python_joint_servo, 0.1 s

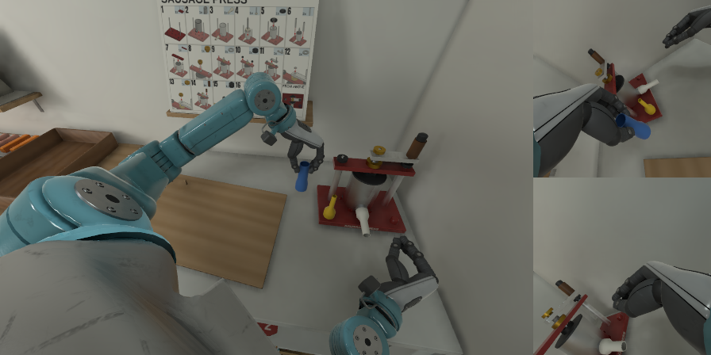R joints 37 8 -81 103 -54 -87 170, 476 46 151, 82 57 -6, 57 -82 -1, 0, tips 14 42 123, 22 50 125, 4 50 125. L joints 38 57 -14 113 71 -83 -1, 473 313 195, 1 0 -100, -84 55 0, 18, tips 15 -31 124, 24 -64 125, 6 -64 125. Torso joints 351. Base. Head 47 42. Camera 110 61 553, 50 54 -67, 74 -68 0
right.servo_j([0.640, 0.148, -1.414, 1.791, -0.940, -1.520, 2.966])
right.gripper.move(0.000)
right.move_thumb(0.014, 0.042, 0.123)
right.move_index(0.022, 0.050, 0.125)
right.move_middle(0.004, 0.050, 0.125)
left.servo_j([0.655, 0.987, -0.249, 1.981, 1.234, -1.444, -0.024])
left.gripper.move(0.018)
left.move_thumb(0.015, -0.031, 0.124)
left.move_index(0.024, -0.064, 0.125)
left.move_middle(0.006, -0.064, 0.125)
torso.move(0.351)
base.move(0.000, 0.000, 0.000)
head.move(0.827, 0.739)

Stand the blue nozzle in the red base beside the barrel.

right.servo_j([0.640, 0.149, -1.414, 1.791, -0.939, -1.518, 2.967])
right.move_thumb(0.015, 0.043, 0.122)
right.move_index(0.022, 0.049, 0.125)
right.move_middle(0.004, 0.048, 0.124)
left.servo_j([0.836, 0.833, -0.401, 1.925, 1.128, -1.511, 0.037])
left.gripper.move(0.003)
left.move_thumb(0.017, -0.048, 0.119)
left.move_index(0.023, -0.055, 0.122)
left.move_middle(0.006, -0.055, 0.122)
